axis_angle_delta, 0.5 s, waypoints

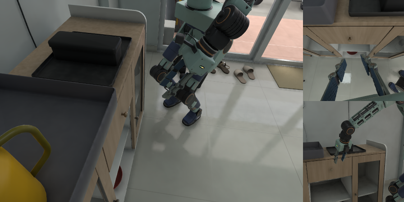R 534 340 815, 42 -32 -85, -49 -87 8, 50. Camera 894 693 1258, -45 -54 -72, -80 60 4

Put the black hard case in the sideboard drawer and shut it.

position: 8.3 -4.2 -10.1; rotation: -0.30 -0.73 -0.62 23.9
